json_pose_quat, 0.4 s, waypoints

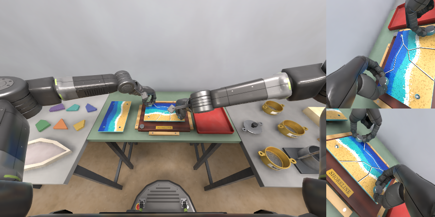R 448 -91 67, -1 -1 -100, 97 26 -1, 17, tips 16 30 124, 24 62 125, 7 62 125, -9 41 58, -21 41 53. L 535 80 69, 0 1 -100, -74 67 0, 17, tips 14 -31 124, 24 -64 125, 6 -62 125, -10 -40 59, -21 -40 53. Base. Head 0 46. Camera 91 0 525, 66 0 -75, 0 -100 0
{"right": {"position": [0.448, -0.091, 0.067], "rotation": [0.002, -0.609, -0.793, 0.006], "gripper": 0.017, "thumb": [0.016, 0.030, 0.124], "index": [0.024, 0.062, 0.125], "middle": [0.007, 0.062, 0.125], "ring": [-0.009, 0.041, 0.058], "little": [-0.021, 0.041, 0.053]}, "left": {"position": [0.535, 0.080, 0.069], "rotation": [0.003, -0.403, 0.915, 0.003], "gripper": 0.017, "thumb": [0.014, -0.031, 0.124], "index": [0.024, -0.064, 0.125], "middle": [0.006, -0.062, 0.125], "ring": [-0.010, -0.040, 0.059], "little": [-0.021, -0.040, 0.053]}, "base": [0.000, 0.000, 0.000], "head": [0.000, 0.806]}

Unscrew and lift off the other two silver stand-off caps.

{"right": {"position": [0.448, -0.092, 0.067], "rotation": [0.006, -0.351, -0.936, 0.003], "gripper": 0.002, "thumb": [0.017, 0.046, 0.119], "index": [0.023, 0.055, 0.123], "middle": [0.006, 0.054, 0.122], "ring": [-0.010, 0.043, 0.056], "little": [-0.021, 0.042, 0.051]}, "left": {"position": [0.535, 0.078, 0.069], "rotation": [0.003, -0.652, 0.759, 0.002], "gripper": 0.002, "thumb": [0.017, -0.047, 0.119], "index": [0.023, -0.056, 0.123], "middle": [0.005, -0.055, 0.122], "ring": [-0.010, -0.041, 0.057], "little": [-0.021, -0.041, 0.051]}}
